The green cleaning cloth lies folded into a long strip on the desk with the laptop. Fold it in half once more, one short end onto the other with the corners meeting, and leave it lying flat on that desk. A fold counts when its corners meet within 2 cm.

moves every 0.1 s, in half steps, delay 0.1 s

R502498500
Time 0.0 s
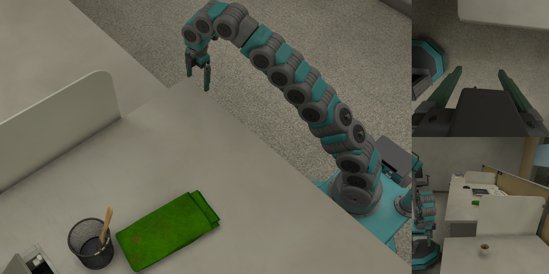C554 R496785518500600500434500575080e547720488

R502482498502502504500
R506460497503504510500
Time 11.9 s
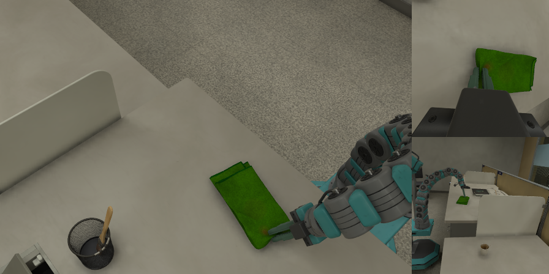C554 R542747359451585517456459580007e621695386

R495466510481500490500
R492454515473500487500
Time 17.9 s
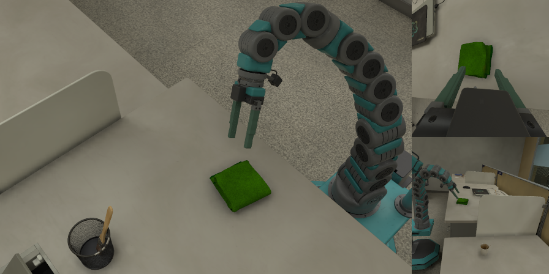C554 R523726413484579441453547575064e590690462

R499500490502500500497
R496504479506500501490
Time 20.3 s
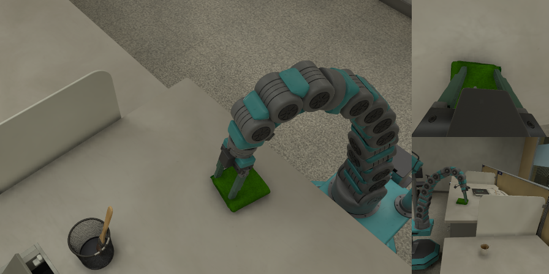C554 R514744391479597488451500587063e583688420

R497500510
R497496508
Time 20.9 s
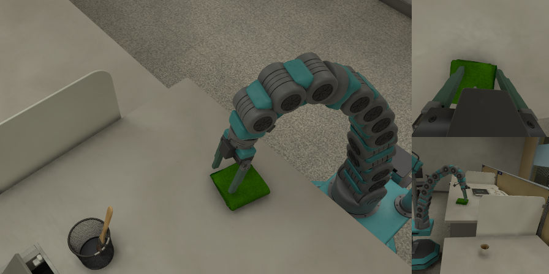C554 R514734393474596487451499587069e586686423

R537424514494500516500
R539448514495500512500
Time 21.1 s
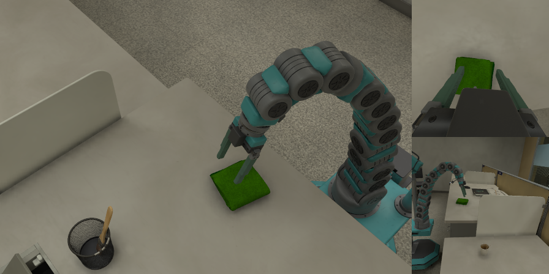C554 R517727395469594485451498587069e589685424

R523476508497500506500
R508492505
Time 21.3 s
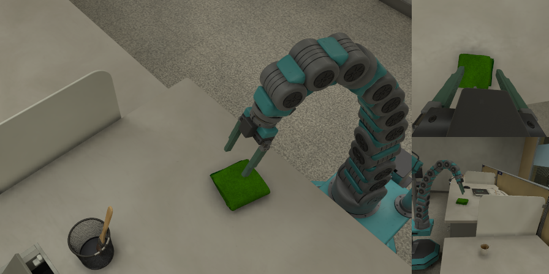C554 R521722396465592483452498587069e595682426

R500500502500500500500
hold
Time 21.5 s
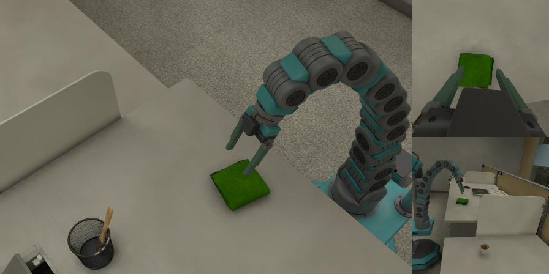C554 R521722396465592483452497587069e596682427

hold
hold
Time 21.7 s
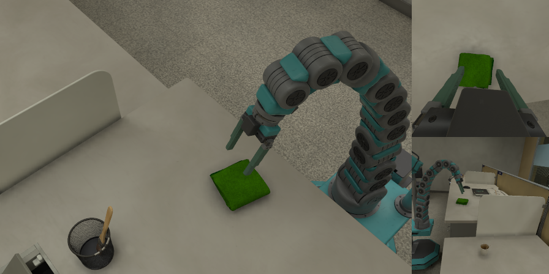C554 R521722396465592483452497587069e597682427

hold
hold
R500498502
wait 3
R493508505498500498496
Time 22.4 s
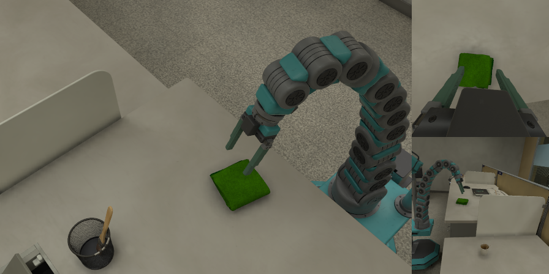C554 R521722396465592483452497587069e596682427

R487520511496500496486
R482530514495500493500
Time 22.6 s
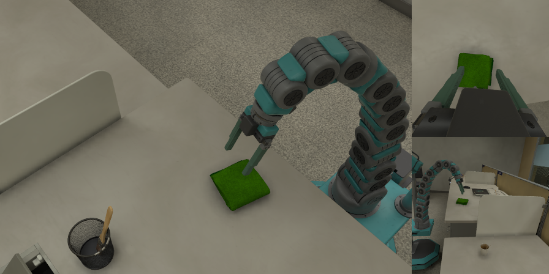C554 R519724397467593482451499587069e595683428

R482534514491500493474
R483538512489500491500
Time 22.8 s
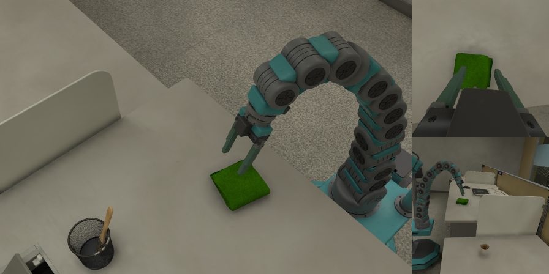C554 R518727398469593480451502587057e593683429

R485540513489500489484
R489542509489500487500
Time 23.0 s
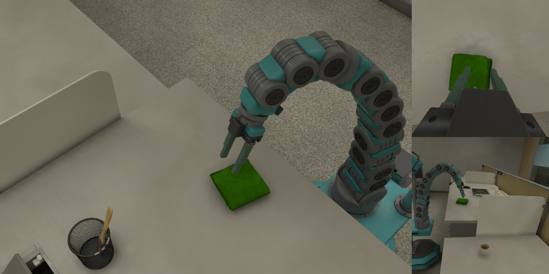C554 R516732399472593476452508587039e591684432

R493542505489500487500
R498540502489498489500
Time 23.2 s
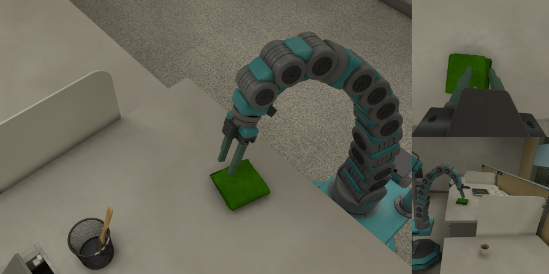C554 R515736400477593472452514587036e587686435

R500536500489498491500
R500526500495500493500
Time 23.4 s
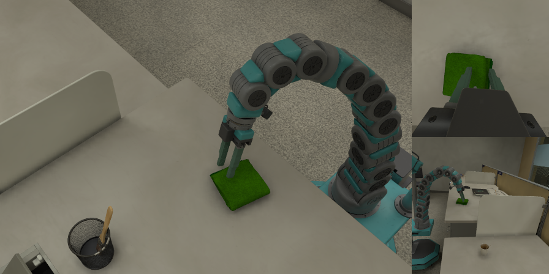C554 R514742400482593467452521585036e584689439

R500518502498500498493
R502508500496500498500
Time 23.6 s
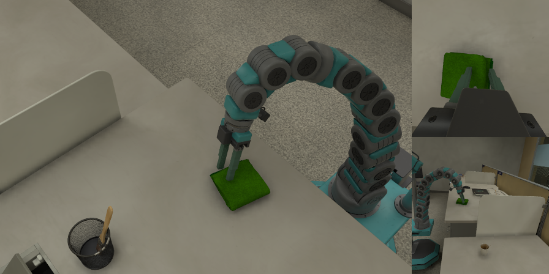C554 R514744400483593467453522585036e583689439

R504500498492500497486
R504498498488500495500
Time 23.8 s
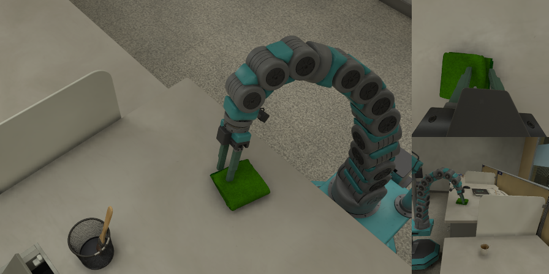C554 R514744400484592465453524585032e583690440

R504496500487500493490
R502496498483500490490
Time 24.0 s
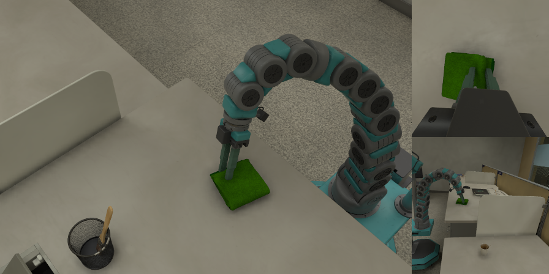C554 R515744400487591460454530583018e581691444

R500498496481500490491
R500498498487500493500
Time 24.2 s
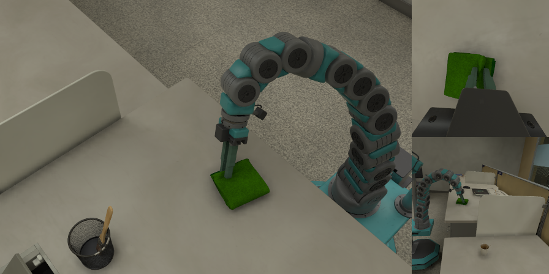C554 R515744399490589455455536581009e580692445

R502500498494500497497
hold
